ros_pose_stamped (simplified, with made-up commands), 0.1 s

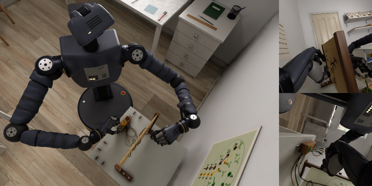R 394 64 841, 21 90 -39, -97 24 3, 8, tips 18 31 106, 18 63 108, 7 44 74, -10 40 66, -21 39 60. L 517 189 969, -11 -81 -58, -40 56 -72, 8, tips 17 -31 107, 18 -63 108, 6 -44 74, -10 -40 66, -21 -39 60. Base. Camera 645 14 1791, -40 20 -89, 28 96 9
right_pose: {position: {x: 0.3938, y: 0.0640, z: 0.8406}, orientation: {x: -0.508, y: 0.660, z: 0.352, w: 0.428}}
right_gripper: {position: 0.0075}
right_thumb: {thumb_x: 0.0179, thumb_y: 0.0309, thumb_z: 0.1063}
right_index: {index_x: 0.0178, index_y: 0.0632, index_z: 0.1079}
right_middle: {middle_x: 0.0065, middle_y: 0.0436, middle_z: 0.0740}
right_ring: {ring_x: -0.0101, ring_y: 0.0404, ring_z: 0.0664}
right_little: {little_x: -0.0212, little_y: 0.0394, little_z: 0.0597}
left_pose: {position: {x: 0.5167, y: 0.1895, z: 0.9693}, orientation: {x: 0.161, y: -0.873, z: 0.439, w: 0.141}}
left_gripper: {position: 0.0078}
left_thumb: {thumb_x: 0.0174, thumb_y: -0.0308, thumb_z: 0.1065}
left_index: {index_x: 0.0178, index_y: -0.0634, index_z: 0.1083}
left_middle: {middle_x: 0.0063, middle_y: -0.0438, middle_z: 0.0743}
left_ring: {ring_x: -0.0101, ring_y: -0.0400, ring_z: 0.0663}
left_little: {little_x: -0.0213, little_y: -0.0394, little_z: 0.0595}
base: {forward: 0.0000, left: 0.0000, turn_left: 0.000}

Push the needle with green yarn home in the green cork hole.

right_pose: {position: {x: 0.4035, y: 0.0690, z: 0.8406}, orientation: {x: -0.507, y: 0.660, z: 0.352, w: 0.428}}
right_gripper: {position: 0.0077}
right_thumb: {thumb_x: 0.0179, thumb_y: 0.0307, thumb_z: 0.1068}
right_index: {index_x: 0.0180, index_y: 0.0629, index_z: 0.1078}
right_middle: {middle_x: 0.0065, middle_y: 0.0437, middle_z: 0.0741}
right_ring: {ring_x: -0.0103, ring_y: 0.0405, ring_z: 0.0656}
right_little: {little_x: -0.0210, little_y: 0.0395, little_z: 0.0597}
left_pose: {position: {x: 0.5166, y: 0.1894, z: 0.9694}, orientation: {x: 0.161, y: -0.873, z: 0.439, w: 0.141}}
left_gripper: {position: 0.0080}
left_thumb: {thumb_x: 0.0174, thumb_y: -0.0305, thumb_z: 0.1064}
left_index: {index_x: 0.0179, index_y: -0.0635, index_z: 0.1081}
left_middle: {middle_x: 0.0062, middle_y: -0.0441, middle_z: 0.0737}
left_ring: {ring_x: -0.0102, ring_y: -0.0400, ring_z: 0.0662}
left_little: {little_x: -0.0209, little_y: -0.0395, little_z: 0.0597}
